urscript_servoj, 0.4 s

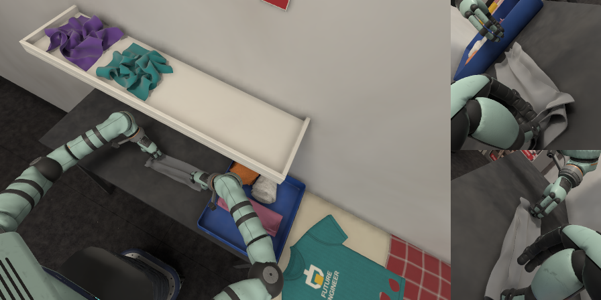R joints 77 52 -74 86 125 -52 -30, 542 -81 863, 0 9 -100, 17 98 9, 33, tips 13 16 105, 17 62 106, 4 62 105. L joints 53 36 -28 69 114 -93 -37, 568 155 821, 1 -8 -100, -6 99 -8, 0, tips 14 -37 102, 18 -48 104, 4 -48 104. Torso joints 215. Base. Camera 268 -220 1776, 45 11 -89, 46 -88 12
servoj([1.3447, 0.9008, -1.2952, 1.5039, 2.1798, -0.9001, -0.5261]) # right
rq_move(150) # right
set_thumb([0.013, 0.016, 0.105]) # right
set_index([0.017, 0.062, 0.106]) # right
set_middle([0.004, 0.062, 0.105]) # right
servoj([0.9297, 0.6257, -0.4916, 1.2088, 1.9890, -1.6180, -0.6382]) # left
rq_move(255) # left
set_thumb([0.014, -0.037, 0.102]) # left
set_index([0.018, -0.048, 0.104]) # left
set_middle([0.004, -0.048, 0.104]) # left
set_torso([0.215])
set_base([0.000, 0.000, 0.0000])

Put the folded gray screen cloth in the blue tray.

servoj([1.3303, 0.8367, -1.2685, 1.3859, 2.2252, -0.9572, -0.6159]) # right
servoj([0.9313, 0.6247, -0.4915, 1.2040, 1.9911, -1.6201, -0.6398]) # left
set_thumb([0.015, -0.050, 0.096]) # left
set_index([0.017, -0.036, 0.099]) # left
set_middle([0.004, -0.044, 0.102]) # left
set_base([0.000, 0.000, 0.0001])
